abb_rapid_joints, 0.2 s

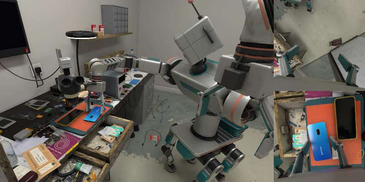R joints 134 35 -90 78 -113 98 141, 789 -209 145, 17 20 -97, 79 -61 1, 80. L joints 17 132 44 85 -103 138 152, 569 436 414, 0 0 -100, 0 100 0, 144. Torso joints 75. Camera 894 608 654, -39 -82 -43, -91 41 3
T_ROB_R: MoveAbsJ [133.8,34.6,-89.5,78.1,-112.7,97.7,141.5], vmax, fine, tool0;
T_ROB_R: g_MoveTo 80.1;
T_ROB_L: MoveAbsJ [17.2,132.0,43.6,84.9,-102.8,138.2,151.9], vmax, fine, tool0;
T_ROB_L: g_MoveTo 144.0;
Set_torso [74.8];

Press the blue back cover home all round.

T_ROB_R: MoveAbsJ [133.9,34.5,-89.6,77.8,-112.6,97.8,141.3], vmax, fine, tool0;
T_ROB_R: g_MoveTo 48.1;
